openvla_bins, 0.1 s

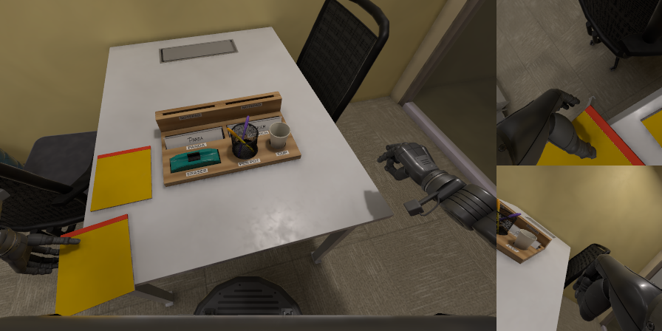R 373 -14 647, -15 1 99, -21 -98 -2, 0, tips 21 44 81, 17 48 124, 6 43 75, -10 40 67, -22 38 60. L -502 230 642, 64 29 71, 73 -53 -44, 92, tips 15 5 124, 21 -100 126, 4 -103 125, -12 -102 121, -28 -102 104. Base. Head 0 54. Camera 657, 0 -57 -82

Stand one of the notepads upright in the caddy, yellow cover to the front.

128 128 128 128 128 128 0 128 128 128 128 128 128 128 128 128 128 128 128 128 128 128 128 128 128 131 135 123 193 128 125 128 128 128 127 128 130 128 128 131 128 128 127 127 128 128 128 128 128
